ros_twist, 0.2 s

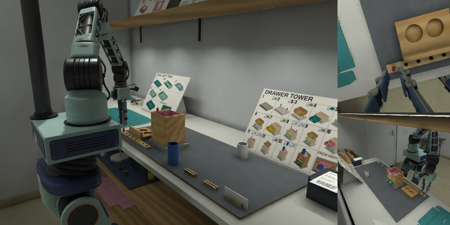R 341 441 79, 1 0 -100, 0 -100 0, 25. Base. Camera -213 -849 466, 53 81 -24, 83 -55 -1

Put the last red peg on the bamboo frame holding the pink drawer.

twist: {linear: {x: 0.002, y: 0.004, z: -0.092}, angular: {x: 0.00, y: 0.00, z: 0.00}}
gripper: {position: 0.025}
cmd_vel: {linear: {x: 0.000, y: 0.000}, angular: {z: 0.00}}
